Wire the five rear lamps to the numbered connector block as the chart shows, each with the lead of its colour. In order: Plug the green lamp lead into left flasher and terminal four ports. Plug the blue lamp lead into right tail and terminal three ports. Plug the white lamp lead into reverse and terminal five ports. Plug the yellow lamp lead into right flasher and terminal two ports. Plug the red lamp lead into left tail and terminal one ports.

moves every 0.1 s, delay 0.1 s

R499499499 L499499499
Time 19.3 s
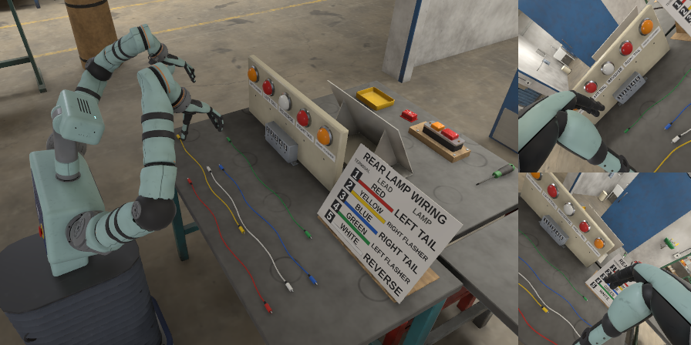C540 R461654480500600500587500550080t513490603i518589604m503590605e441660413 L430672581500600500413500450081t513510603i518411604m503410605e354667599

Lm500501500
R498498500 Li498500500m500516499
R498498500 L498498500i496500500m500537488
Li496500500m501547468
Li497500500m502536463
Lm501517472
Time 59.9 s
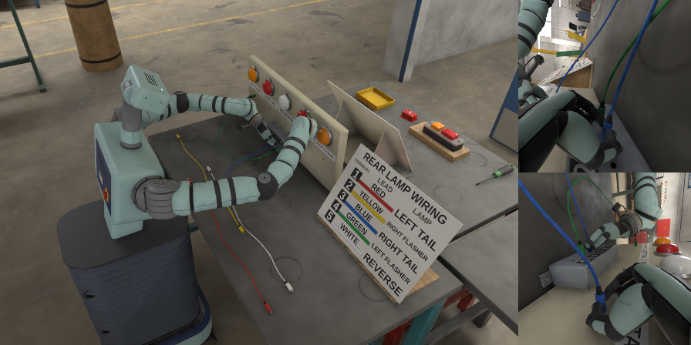C540 R542739586546582535440500580003t519527591i515549592m505538552e501713492 L516761609558581508467514593003t518472590i515450592m505462552e413727643

Rt500497500i499504500 Lt500503500i500498500
Rt500497500 Lt500501500i500498499
hold
hold
R498496498t498501500m500499504 L498496498
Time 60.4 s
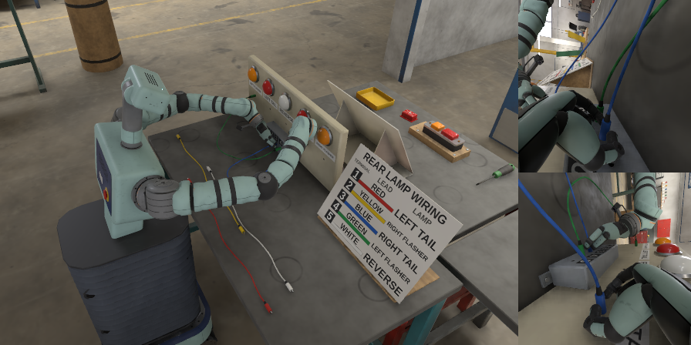C540 R541740587546582535439500580009t519524591i515553592m505538552e501713492 L515762610558581508467514593007t518474590i515447591m505462552e413727643

R493485494t497502500m500499505 L493484496i500501500
R486473490500501500500t496502500m500498507e502484487 L486471494500499500500t499500500i500499500m500501504
R480473483500508500500m500499506 L477466493501493500500t497500500m500500505
R477479475500516500500m500500505 L469465494501486501500m500500506
R474483469500521500500m500500502 L460464494500480502500m500500505
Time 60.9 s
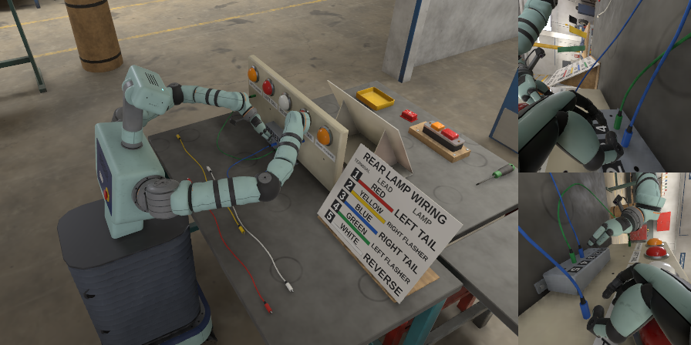C540 R536730581549582530447500585006t515525591i515553592m505536560e502707484 L508750608557581513460513591007t517474590i515446591m505463556e408720647

R472487464501524501500t499497500i500503500m500500502 L455464495500476502500t498504500i499497500m500500504
R474491459501525501500t499495500i499505500m500500501 L454467501501475502500t498505501i499496500m500500503
R481495457500526500500 L458472508501475502500m500500502
R493500460500526500500 L469484517500474502500
R502505463500526501500 L478495525500474503500t500501500
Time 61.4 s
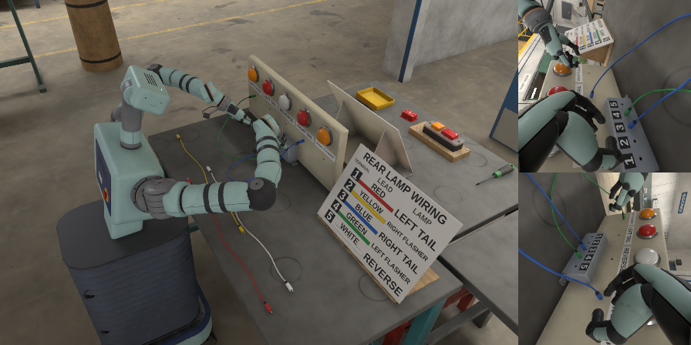C540 R524726561558581509486499599012t514522591i514557592m505536562e499694462 L486734609545582535427512568013t514478591i514443591m505463561e391701653

R507507462500526501500 L482501531501474503500
R509508459500526500500 L482503534501473503500
R509508457500526500500 L481502534501473503500
R509507456500527500500 L480501534502474503500
R509508457499527500500 L480502535502474503500
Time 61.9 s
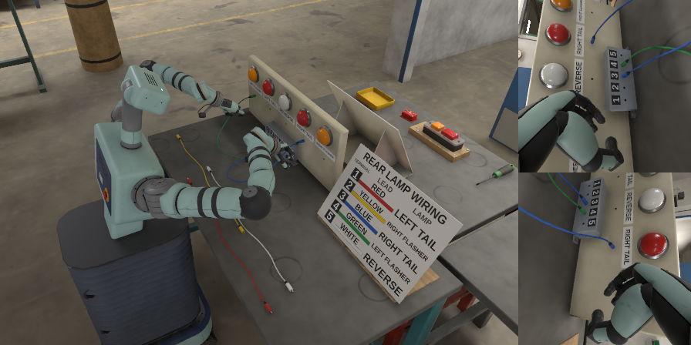C540 R528730536554582480539497592014t514521591i514558592m505536562e495692450 L474735628517583552402508520014t514479591i514442591m505463562e384697654

R510508457499527500500 L481502536501473503500
R510508457500527500500 L481503536501473502500
R509508458500526500500 L482502535502474502500e501495498
R507506466499521500500 L485501528502479503500
R505504475499515500500 L489500520501485502500
